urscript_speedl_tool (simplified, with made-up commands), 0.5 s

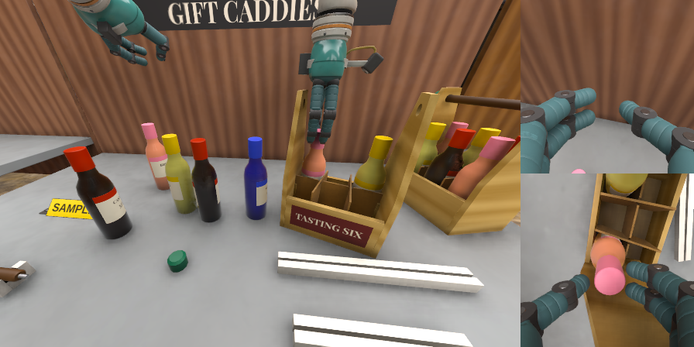R 114 94 349, 0 100 -2, -21 -2 -98, 34, tips 0 -26 145, 12 26 146, -12 25 147. L -246 -47 467, -7 41 91, 100 0 8, 22, tips 0 20 145, 12 -19 147, -12 -19 146. Base. Head 2 29. Camera 284, 0 48 88, 100 0 0

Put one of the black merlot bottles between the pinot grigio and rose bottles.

right: speedl(in_tool([0.000, 0.001, -0.045, 0.00, 0.00, 0.00]), a=5)
right: rq_move(187)
right: set_thumb([0.000, 0.000, 0.000])
right: set_index([0.000, -0.003, 0.000])
right: set_middle([0.000, 0.000, 0.000])
left: speedl(in_tool([0.000, 0.000, 0.000, 0.00, 0.00, 0.00]), a=5)
left: rq_move(211)
left: set_thumb([0.000, 0.000, 0.000])
left: set_index([0.000, 0.000, 0.000])
left: set_middle([0.000, 0.000, 0.000])
set_base([0.000, 0.000, 0.000])
set_head([0.00, 0.00])
